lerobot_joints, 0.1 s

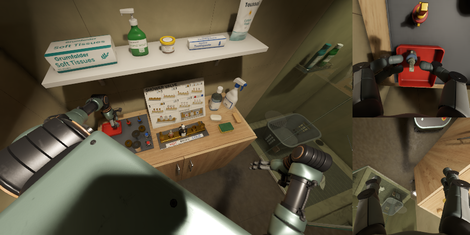R joints 11 4 103 4 -114 -89, 462 -256 1013, 0 0 -100, 0 100 0, 126, tips 0 -75 146, 12 74 147, -12 74 147. L joints -4 55 53 63 -66 16, 316 676 896, 0 0 -100, -66 -75 0, 30, tips 0 24 129, 12 -23 130, -12 -23 131. Torso joints 909. Base. Head 32 54. Camera 116 41 1661, 50 31 -81, 53 -85 0
{"right_j1.pos": 10.6, "right_j2.pos": 4.1, "right_j3.pos": 102.9, "right_j4.pos": 4.5, "right_j5.pos": -113.5, "right_j6.pos": -89.0, "right_grip.pos": 100, "right_thumb_x.pos": 0.0, "right_thumb_y.pos": -74.9, "right_thumb_z.pos": 145.6, "right_index_x.pos": 11.5, "right_index_y.pos": 73.6, "right_index_z.pos": 146.7, "right_middle_x.pos": -11.5, "right_middle_y.pos": 73.6, "right_middle_z.pos": 146.7, "left_j1.pos": -3.5, "left_j2.pos": 54.5, "left_j3.pos": 52.5, "left_j4.pos": 62.6, "left_j5.pos": -66.0, "left_j6.pos": 16.0, "left_grip.pos": 24, "left_thumb_x.pos": 0.0, "left_thumb_y.pos": 24.0, "left_thumb_z.pos": 129.2, "left_index_x.pos": 11.5, "left_index_y.pos": -22.8, "left_index_z.pos": 130.2, "left_middle_x.pos": -11.5, "left_middle_y.pos": -22.7, "left_middle_z.pos": 130.6, "t1.pos": 908.9, "forward.pos": 0.0, "left.pos": 0.0, "turn_left.pos": 0.0, "pan.pos": 31.9, "tilt.pos": 54.1}

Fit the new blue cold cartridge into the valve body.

{"right_j1.pos": 10.7, "right_j2.pos": 4.2, "right_j3.pos": 102.8, "right_j4.pos": 4.5, "right_j5.pos": -113.5, "right_j6.pos": -89.0, "right_grip.pos": 100, "right_thumb_x.pos": 0.0, "right_thumb_y.pos": -74.9, "right_thumb_z.pos": 145.6, "right_index_x.pos": 11.5, "right_index_y.pos": 73.6, "right_index_z.pos": 146.8, "right_middle_x.pos": -11.5, "right_middle_y.pos": 73.6, "right_middle_z.pos": 146.8, "left_j1.pos": -9.3, "left_j2.pos": 59.8, "left_j3.pos": 60.4, "left_j4.pos": 67.7, "left_j5.pos": -67.1, "left_j6.pos": 20.7, "left_grip.pos": 26, "left_thumb_x.pos": 0.0, "left_thumb_y.pos": 26.0, "left_thumb_z.pos": 129.2, "left_index_x.pos": 11.5, "left_index_y.pos": -24.8, "left_index_z.pos": 130.3, "left_middle_x.pos": -11.5, "left_middle_y.pos": -24.7, "left_middle_z.pos": 130.6, "t1.pos": 908.8, "forward.pos": 0.1, "left.pos": 0.0, "turn_left.pos": 0.0, "pan.pos": 31.9, "tilt.pos": 54.1}
